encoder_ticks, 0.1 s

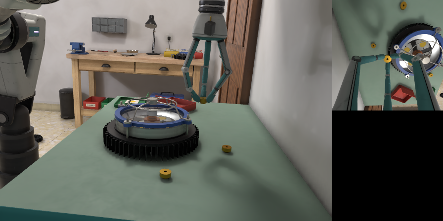R joints 119 40 -100 87 107 -95 -99, 670 -235 137, -1 1 -100, -82 57 1, 18, tips 0 -16 199, 14 7 199, -13 8 199. Torso joints 254. Base. Camera 612 -910 294, -5 96 -28, 100 7 4
3398,2500,913,3036,3261,969,926,18,0,-16,199,14,7,199,-13,8,199,254,0,0,2048

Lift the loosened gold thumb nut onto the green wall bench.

3373,2488,868,2907,3242,998,1187,3,0,-1,194,-4,-5,191,3,-5,192,254,0,0,2048
